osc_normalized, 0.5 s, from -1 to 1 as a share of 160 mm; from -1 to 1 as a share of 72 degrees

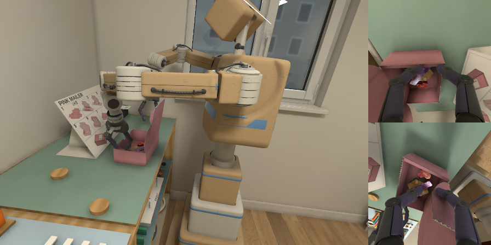R 410 -89 160, -1 25 -97, -91 -40 -10, 26, tips 0 -23 146, 0 19 146. L 465 127 100, 1 -24 -97, 100 3 1, 28, tips 0 23 147, 0 -22 147. Base. Camera 114 813 530, 11 -92 -37, -99 -15 8

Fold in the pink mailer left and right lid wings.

[0.006, -0.046, -0.243, -0.011, 0.064, -0.263, 0.58, 0.000, 0.000, 0.000, 0.000, 0.018, 0.004, 0.000, 0.000, 0.000, 0.000, 0.000, 0.000, 0.19, 0.000, -0.011, -0.003, 0.000, -0.010, 0.002, 0.000, 0.000, 0.000]
